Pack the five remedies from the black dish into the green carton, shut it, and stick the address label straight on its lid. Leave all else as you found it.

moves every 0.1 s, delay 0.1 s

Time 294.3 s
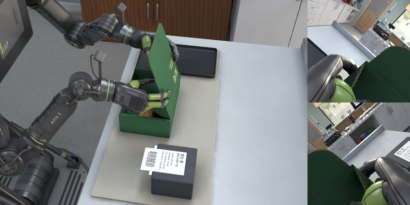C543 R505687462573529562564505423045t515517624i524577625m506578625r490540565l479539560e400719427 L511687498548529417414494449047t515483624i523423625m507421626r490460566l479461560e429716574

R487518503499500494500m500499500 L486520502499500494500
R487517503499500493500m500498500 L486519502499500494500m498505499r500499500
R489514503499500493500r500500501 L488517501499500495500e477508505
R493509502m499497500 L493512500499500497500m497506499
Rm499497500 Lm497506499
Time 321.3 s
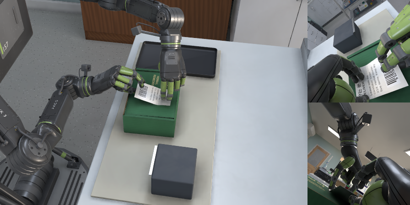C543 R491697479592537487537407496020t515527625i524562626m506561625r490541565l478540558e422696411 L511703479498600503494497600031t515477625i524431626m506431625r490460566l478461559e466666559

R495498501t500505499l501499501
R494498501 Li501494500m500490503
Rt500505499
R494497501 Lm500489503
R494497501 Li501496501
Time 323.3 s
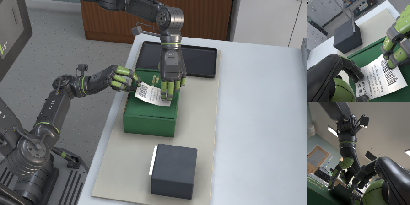C543 R488697479592537488537407496014t515533625i524562626m506561625r490540566l479539559e421697410 L511703479498600503493497600033t515477625i524429625m507430625r490460566l478461559e466666559

R473500502e495505499 L499507502
R471501502e493507500
R477511502 L499506502
R486520501 L498506502m500489504
R494527501 L492506502m500489504
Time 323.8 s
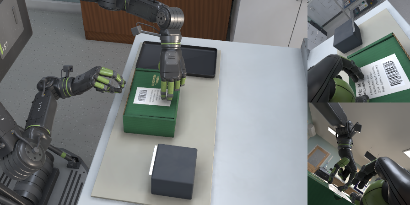C543 R475701480592537488537407496014t515533625i524562626m506561625r490540566l479539559e417700410 L511703479498600503493497600033t515477625i524430625m506429625r490460566l478461559e466666559

R500530500500501500500e494509505 L485507503502500500500
R504525499e498506505 L479507504
R506518499e499503503 L477508505502501500500m502493503
R505508500 L477508505m502495503
R502502500 L478508505502500501500m502497503
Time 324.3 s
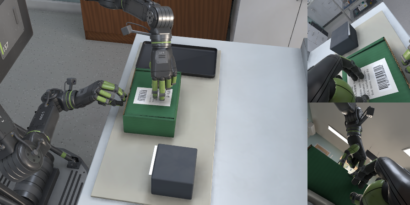C543 R477714480592537487537407495014t515533625i524562626m506561625r490540566l479539559e414705412 L503703480501600503493497600036t515477625i524430625m505424627r490460566l478461559e466668565

L478509504502500501500m502499502
L477509504m502500501
L477509505502501501500m502500501
L478508505502501500500m502500501
L479508505m502500501
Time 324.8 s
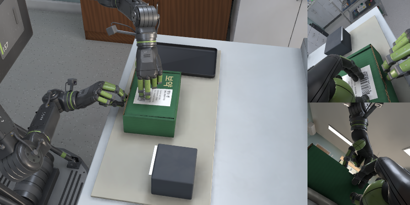C543 R477714480592537487537407495014t515533625i524562626m506561625r490540566l479539559e414705412 L493704481503600502493498600034t515477625i524430625m506426627r490460566l478461559e464670571

L481507505502500501500m501500501
R499499500 L488507504m501500501
hold
hold
hold
Lm500499501
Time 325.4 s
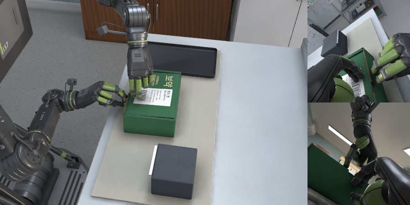C543 R477714480592537487537407495014t515533625i524562626m506561625r490540566l479539559e414705412 L488704482503600502493498600033t515477625i524430625m507429625r490460566l478461559e463671575

hold
R499499501
hold
R499499501
R499499501
hold
R498499501t500494500i500505500m500505501 L498504502t500505500i500493501m500493501
R494499501t500484500i500515500m500516501 L498496503t500513499i500483500m500483500
R490499501m500514500 L498485504t500512500i500480500m500481500
R485499499e489506498 L499473512i500488500e503483508
R480498497e483509495 L500466522i500499500m500499500
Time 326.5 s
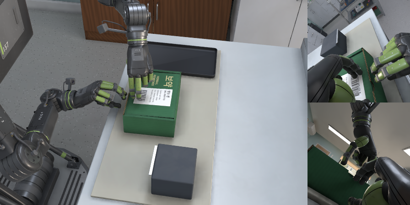C543 R475714481592538487537407495039t515520625i524574626m506574626r490540566l479539559e414705412 L487702483502600503493497600058t515488624i524415625m507415626r490460566l478461559e463670575

R480497490e483504489 L499469533i500504500m500504500
R484496484 L499475541
R487496480 L500478544i500502500m500503500
R489496478 L501479544
R490496479 L500480543
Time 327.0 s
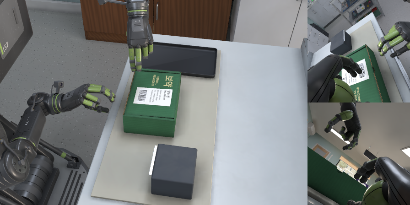C543 R466712474592537487537407495045t515517625i524576626m506576625r490540566l479539559e405706405 L487687501503600503493497600061t515490625i523415625m506415625r490460566l478461559e460663589

R491496482 L500481539
R493497486 L499485531
R495498490e497494492 L499489521
R497499494e500496496 L500494510
L500498503
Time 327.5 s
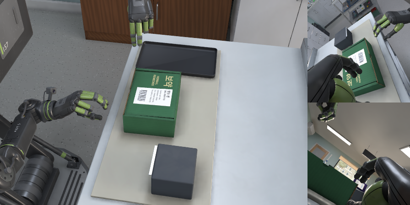C543 R462711465592537487537407496045t515517625i524576626m506576625r490540566l479539559e400702397 L488679520502600504493497600060t515490625i523415625m506416625r490460566l478461559e454659602

hold
hold
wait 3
R499499500 L498498499
hold
hold
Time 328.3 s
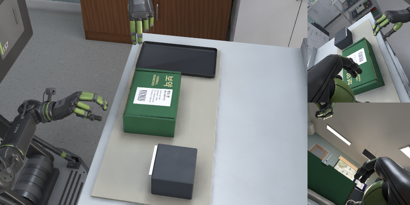C543 R462711465592537487537407495045t515517625i524576626m506576625r490540566l479539559e400701397 L488678520502600504493496600060t515490625i523415625m506416625r490460566l478461559e454659602

hold
hold
hold
hold
hold
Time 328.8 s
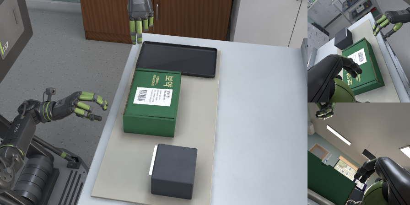C543 R462711465592537487537407495045t515517625i524576626m506576625r490540566l479539559e400701397 L488678520502600504493496600060t515490625i523415625m506416625r490460566l478461559e454659602

hold
hold
hold
hold
hold
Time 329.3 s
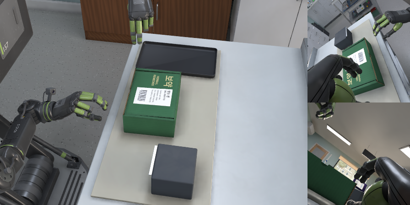C543 R462711465592537487537407495045t515517625i524576626m506576625r490540566l479539559e400701397 L488678520502600504493496600060t515490625i523415625m506416625r490460566l478461559e454659602

done
